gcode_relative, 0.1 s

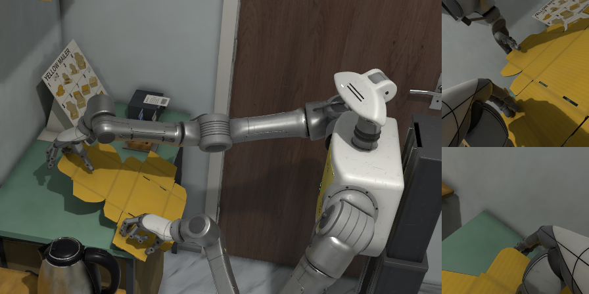R 879 -70 144, -5 1 -100, 100 1 -5, 104, tips 9 -10 133, 26 112 135, 7 113 135, -11 43 71. L 628 72 26, 51 0 -86, -85 20 -50, 69, tips 12 -8 134, 26 -93 136, 7 -94 135, -11 -44 71. Base. Camera 273 1370 1347, 9 -81 -58, -98 -16 8

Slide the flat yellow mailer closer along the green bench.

T2 G91 G1 X0.0 Y0.0 Z0.0 A0.0 B0.0 C0.0 S53.9
T2 M100 (thumb) 0.0 -4.7 -0.3
T2 M100 (index) -0.5 2.0 0.0
T2 M100 (middle) 0.0 2.5 -0.5
T2 M100 (ring) 0.0 -0.6 -1.4
